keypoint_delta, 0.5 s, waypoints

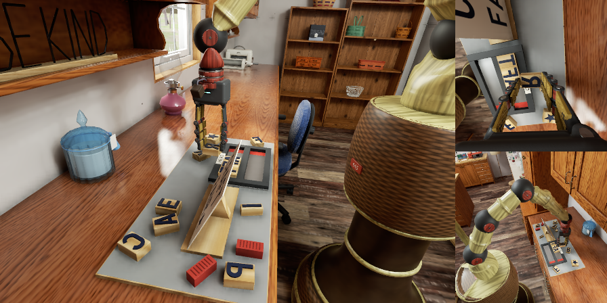R -31 308 658, 3 100 -1, -95 3 31, 49. Camera 396, 2 45 89, 100 -4 0

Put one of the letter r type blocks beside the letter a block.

R559512541504497508521503486
